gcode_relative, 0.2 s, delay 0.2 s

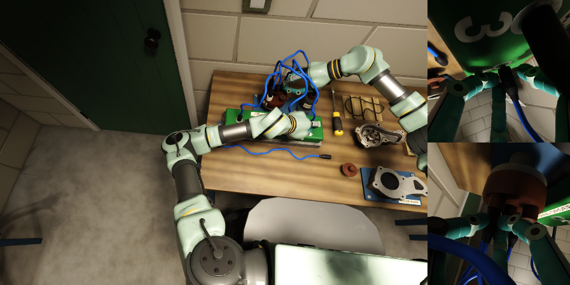R 633 26 134, 5 75 -66, -98 18 12, 5, tips 0 -21 143, 5 2 147, -3 4 146. L 495 -74 96, 34 -72 -60, 87 48 -8, 18, tips 0 34 147, 7 -4 147, -7 -4 147. Base. Camera 111 225 796, 38 5 -93, 11 -99 -1

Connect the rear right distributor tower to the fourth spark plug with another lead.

T1 G91 G1 X0.0 Y0.0 Z0.0 A0.0 B0.0 C0.0 S52.1
T2 G91 G1 X1.0 Y-0.7 Z5.8 A1.7 B1.4 C0.6 S17.1
